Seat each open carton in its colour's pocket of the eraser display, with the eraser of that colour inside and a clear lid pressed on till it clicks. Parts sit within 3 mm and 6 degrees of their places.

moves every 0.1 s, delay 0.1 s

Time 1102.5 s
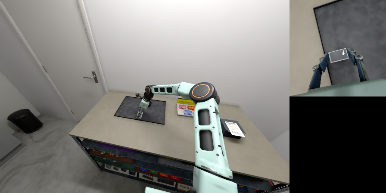C537 R489659396466594508522500597072e561559326

hold
R500496500500500500497
R500492500
R501485500
R504481500500501500500
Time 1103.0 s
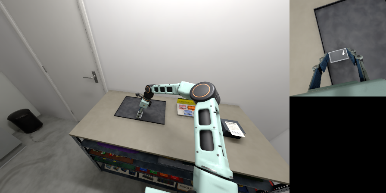C537 R489657396466594508522500597072e562558325

R513479502500505500500
R524480503499509500500
R539484506499513500500
R551490508500518500500e524486483
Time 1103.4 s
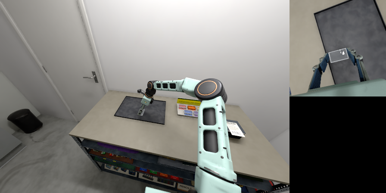C537 R496648398467594511532500595072e566551320

R560495510500521500500
R564498511500523500500
R564500510499523500500
R565501510499523500500
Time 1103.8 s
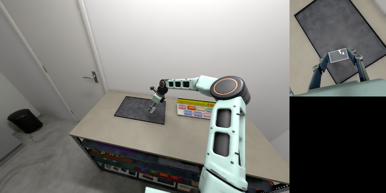C537 R522646402472594521560500580072e576546312

R566500511500523500500
R567500511500524499500
R565500510500524499500e512498491
R566500510500524500500e512501493
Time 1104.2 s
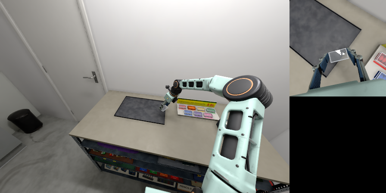C537 R551646406481594528584501554072e582544307

R566501510500523500500e510503495
R566500511500523500500
R564500510500523500500
R566500510500524499500
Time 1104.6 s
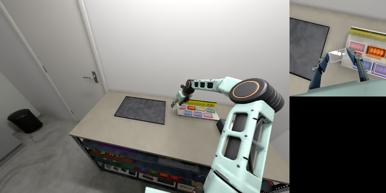C537 R576646410490594533596501526072e585546306

R563501510500523499500
R557503509500521499500
R547506507500517499500
R533507506501512500500
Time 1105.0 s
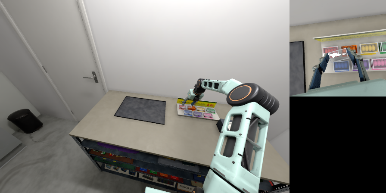C537 R606647414503594533599501489072e587553310

R519507504501507500500
R508507501
R501506500
R500504500500500499500
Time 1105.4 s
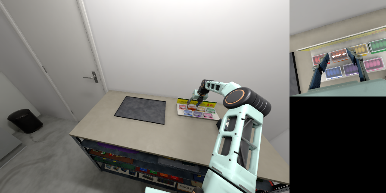C537 R613651415505594534598501481072e588556311

hold
hold
hold
R500502500
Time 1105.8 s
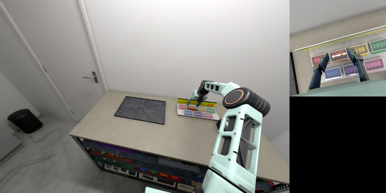C537 R613651415506594534598501481072e588556311

R500504500
R500504500
R499503500
hold
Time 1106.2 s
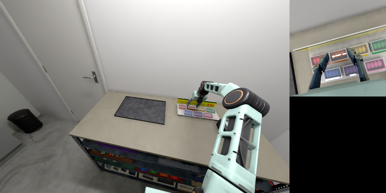C537 R613653415506594534598501481072e588557311

hold
hold
R501500500500500500504
hold
R500500500
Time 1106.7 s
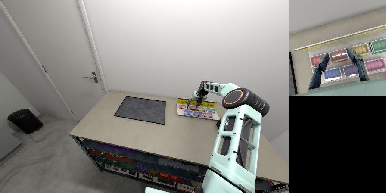C537 R613653415506594534598501481076e588557311

hold
R500498501
R500494503
R500494503
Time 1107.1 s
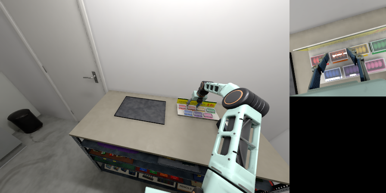C537 R613652416506594534598501481076e588557311

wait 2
R500500500
hold
R500500500500500500466
hold
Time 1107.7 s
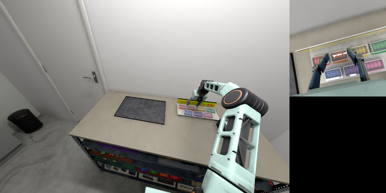C537 R613651416506594534598501481076e588557312

hold
hold
hold
hold
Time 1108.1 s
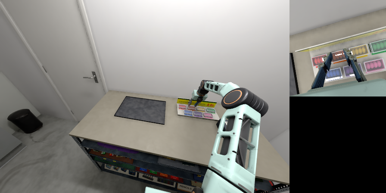C537 R613651416506594534598501481042e588557312

R500501500
R501504500
R501508500
R500512500
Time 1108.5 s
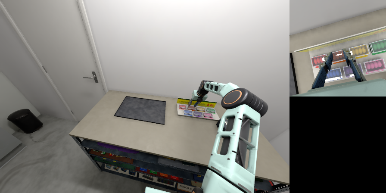C537 R613652416506594534598501481042e588558312

R499514500
R500518500
R500519500
hold
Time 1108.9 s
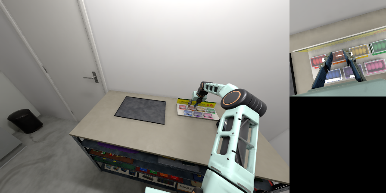C536 R614653417507594535598500481042e589559313

R499519500
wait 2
R499508500
R499498499e503499497
R499492499
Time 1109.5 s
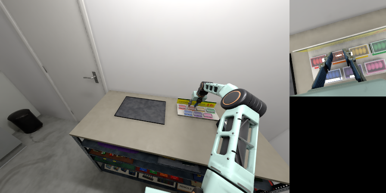C537 R613653417506594534598500481042e589558312

R500486499
R500479499
R499474495500500500540
R497468485500500500540
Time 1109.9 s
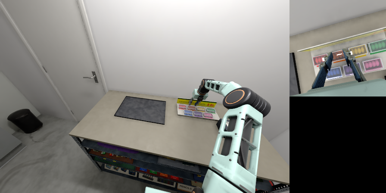C537 R613646416506594534598501481042e588554309

R495464475500500500540
R492463462500500500540
R491465454500500500540
R491467453499500501540
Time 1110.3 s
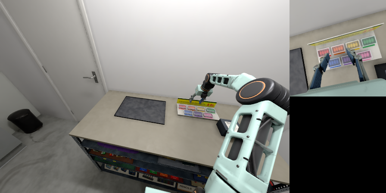C537 R610631403507594534598500480083e586535294

R492472460499500501540
R494480473499500501534
R496486483
R499494493
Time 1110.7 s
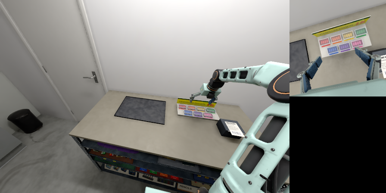C537 R607619388506594535598501480138e582524283

hold
hold
R500500500
hold
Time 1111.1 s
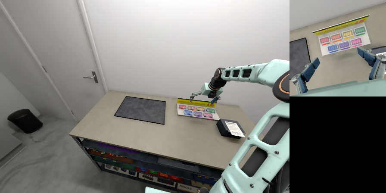C537 R607618387506594534598501480138e582524283

hold
hold
hold
hold
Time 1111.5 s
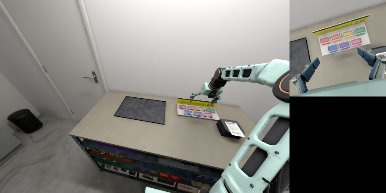C537 R607618387506594534598501480138e582524283

hold
hold
hold
hold
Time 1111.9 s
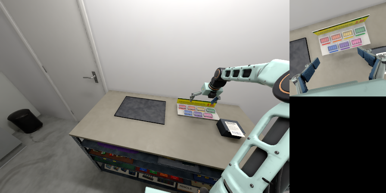C537 R607618387506594534598501480138e582524283

done
